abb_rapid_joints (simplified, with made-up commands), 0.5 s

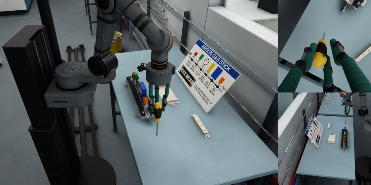R joints 5 23 6 123 -16 58 -48, 456 -145 212, 1 -1 -100, -8 100 -1, 38. Torso joints 787. Base. Camera 384 -911 846, -1 81 -59, 100 1 0
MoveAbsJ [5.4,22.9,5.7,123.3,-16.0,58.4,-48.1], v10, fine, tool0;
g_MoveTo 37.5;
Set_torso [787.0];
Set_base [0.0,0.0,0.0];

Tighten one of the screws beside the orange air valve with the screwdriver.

MoveAbsJ [6.3,7.7,-6.6,134.3,-16.6,60.1,-90.4], v200, fine, tool0;
g_MoveTo 28.4;
Set_base [0.0,0.1,0.0];
